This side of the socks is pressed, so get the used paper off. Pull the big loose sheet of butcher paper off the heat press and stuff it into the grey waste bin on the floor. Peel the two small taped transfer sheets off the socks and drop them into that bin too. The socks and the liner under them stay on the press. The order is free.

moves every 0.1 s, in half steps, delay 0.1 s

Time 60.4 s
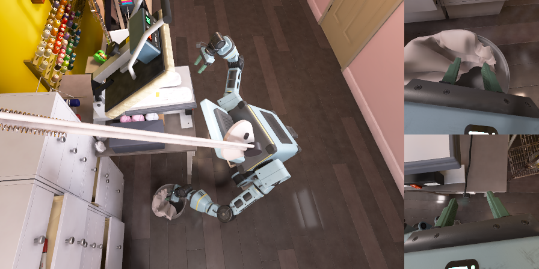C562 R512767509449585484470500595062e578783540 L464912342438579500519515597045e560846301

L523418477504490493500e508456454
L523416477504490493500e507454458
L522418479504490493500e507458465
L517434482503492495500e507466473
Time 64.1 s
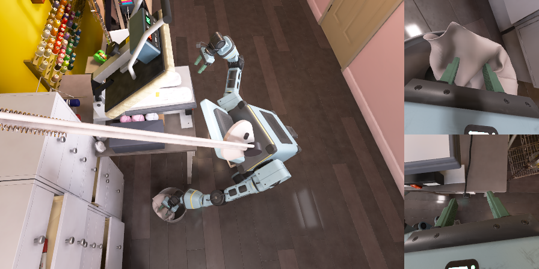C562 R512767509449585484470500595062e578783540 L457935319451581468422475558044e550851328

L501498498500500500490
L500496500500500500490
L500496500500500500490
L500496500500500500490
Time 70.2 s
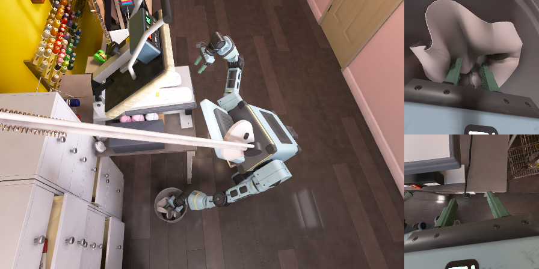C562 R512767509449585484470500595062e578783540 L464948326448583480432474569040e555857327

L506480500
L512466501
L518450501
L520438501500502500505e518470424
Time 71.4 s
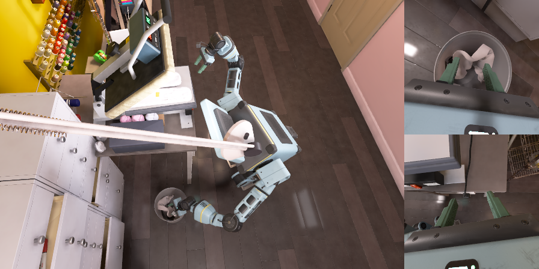C562 R512767509449585484470500595062e578783540 L471914317443582497471483594051e565834287

L491504448490544497500e487458493
L491506456492536500500e484468500
L492506461492532500500
L492506467494526500500
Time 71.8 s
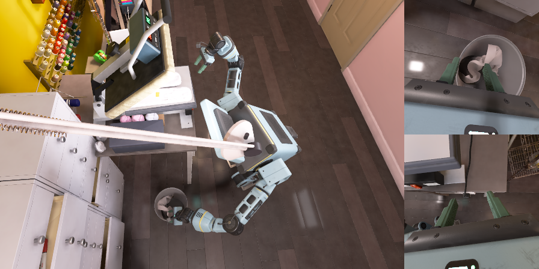C562 R512767509449585484470500595062e578783540 L469915305445583509502490600051e563828287

L494504476496520501500
L499502487498512499500
hold
hold
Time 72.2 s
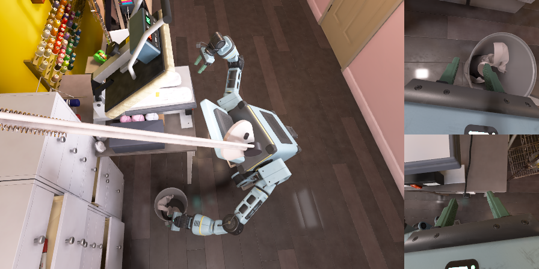C562 R512767509449585484470500595062e578783540 L468915301447584514514493599051e564830287

hold
L495514503
L493526504
L490542506
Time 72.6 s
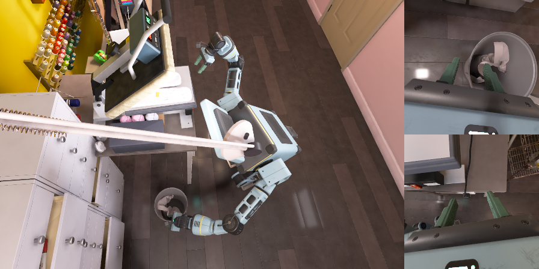C562 R512767509449585484470500595062e578783540 L468917302447584514514492599051e563832289

L489550503500500500492
L486550505
L487542501499500502490
L490536499
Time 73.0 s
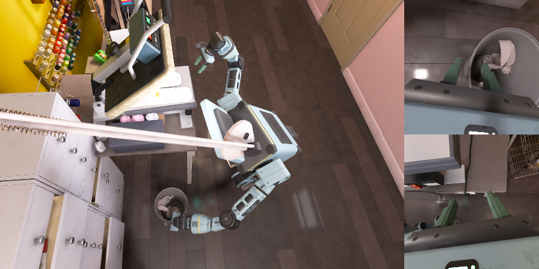C562 R512767509449585484470500595062e578783540 L465927303447584514514492599036e560842297

L492532498
L494526498498498499500
L496520499
hold
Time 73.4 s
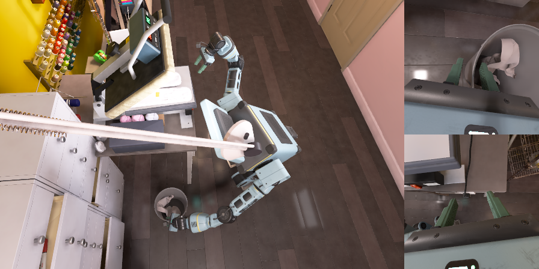C562 R512767509449585484470500595062e578783540 L464933302447584513514493599036e558847304

L500504500
hold
hold
L500500500500500500497
hold
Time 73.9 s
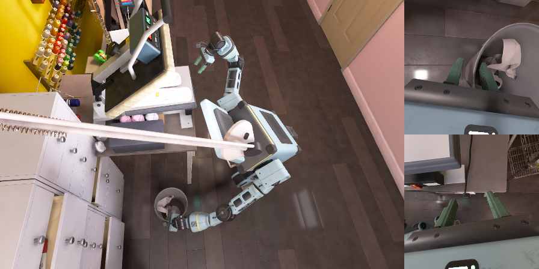C562 R512767509449585484470500595062e578783540 L464934302447584513514493599035e558847305

L500500500500500500497
L500500500500500500497
L500500500500500500497
L500500500500500500497
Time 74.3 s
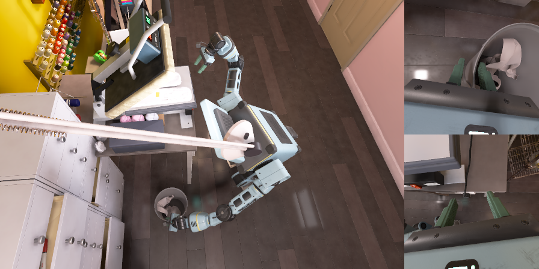C562 R512767509449585484470500595062e578783540 L464934302447584513514493599029e558847305

L500500500500500500497
L500500500500500500497
L500500500500500500497
L500500500500500500497
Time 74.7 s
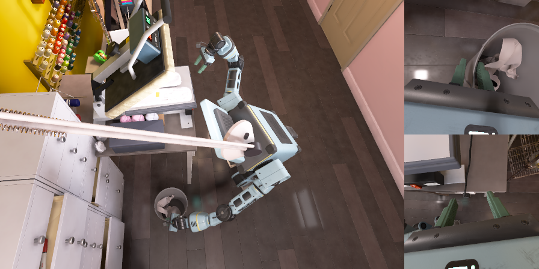C562 R512767509449585484470500595062e578783540 L464934303447584513514493599023e558847305

L500500500500500500497
L501500498500500500497
L501500498500500500497
L500500500500500500497
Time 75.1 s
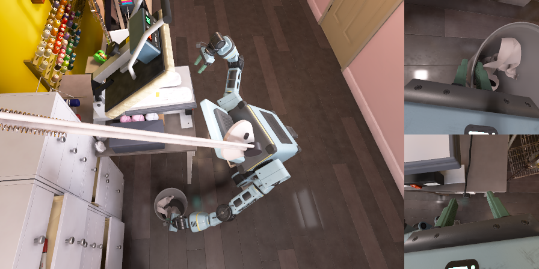C562 R512767509449585484470500595062e578783540 L464934302447584513514493599017e558847305

L500500500500500500497
L500500500500500500497
L500500500500500500497
L500500500500500500497
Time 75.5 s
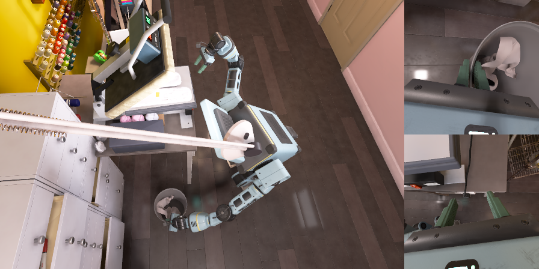C562 R512767509449585484470500595062e578783540 L464934302447584513514493599011e558847305

hold
L498500499500500500497
hold
hold
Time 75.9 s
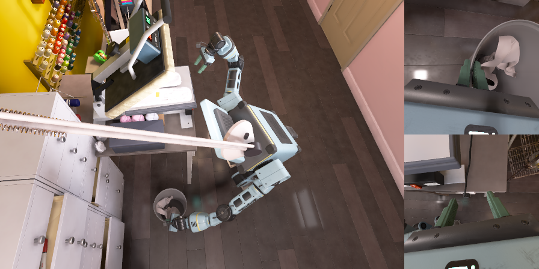C562 R512767509449585484470500595062e578783540 L464934302447584514514492599009e558847305

hold
hold
L501500502498496499500
L503500505498492499500
L506500510498486499500
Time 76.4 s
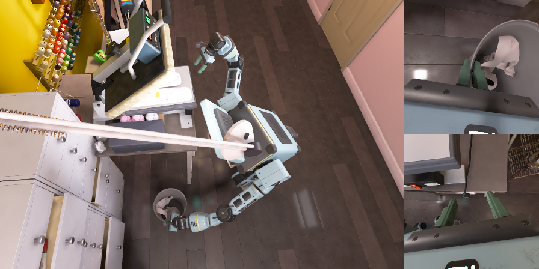C562 R512767509449585484470500595062e578783540 L464934303447584513512493599009e558846304

L508502517500480500500
L512502518500480500500
L514502518499480498500
L514500518499478498500e491478494
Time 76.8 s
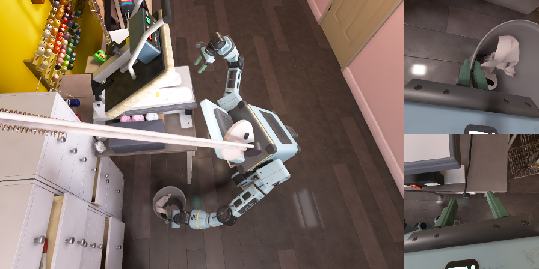C562 R512767509449585484470500595062e578783540 L466934306445583505497493600009e557840300

L513502522501476498500
L511502521501476498500
L511500521499478498500
L511500521499478498500
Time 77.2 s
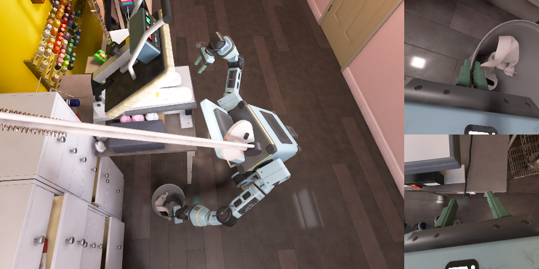C562 R512767509449585484470500595062e578783540 L469934311445583496480492598009e558840299

L510500523499476498500
L512500526499476498500e493502511
L512500526499478498500e488498513
L510500525499478498500
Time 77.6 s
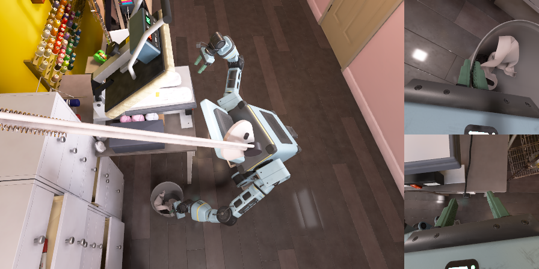C562 R512767509449585484470500595062e578783540 L471934317446583486463492593009e558842301

L509502527501478498500
L509502529501478498500
L509502527499480498500
L507502522499484498500
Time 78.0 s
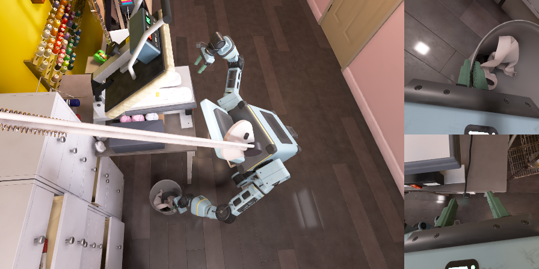C562 R512767509449585484470500595062e578783540 L473934323449583477449492585009e557844304

L505504514499490498500
L502504507
L503502503499498498500
hold
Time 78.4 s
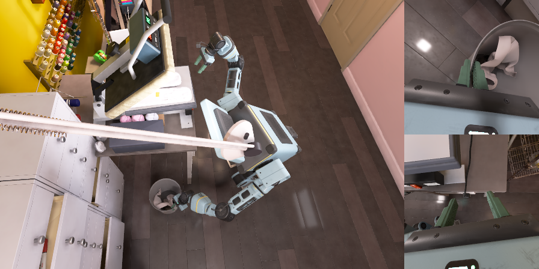C562 R512767509449585484470500595062e578783540 L473934325450583475444492583009e556845306

L500502500
L500502500499500496505
L500502500
L500500500499500498514
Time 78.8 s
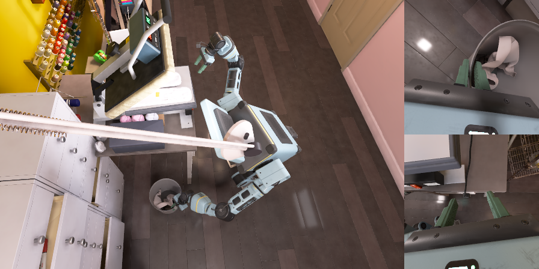C562 R512767509449585484470500595062e578783540 L474934325451584474444493582014e556845306

hold
L500498500500500500511
L500496500
L500494500
